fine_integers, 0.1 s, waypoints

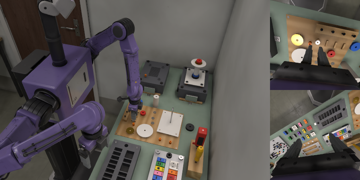R 369 -331 373, 0 0 -100, 29 96 0, 94. L 372 150 67, 0 1 -100, -1 100 1, 22. Base. Camera 628 -732 1092, -21 72 -66, 96 29 1
36948,-33104,37306,-4634,-31069,-33,9400,37244,14978,6732,-130,31407,138,2184,0,0,0

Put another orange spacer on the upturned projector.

36919,-32987,37312,-4559,-31069,-4,9400,37373,12818,6224,9,31408,-3,2184,0,0,1
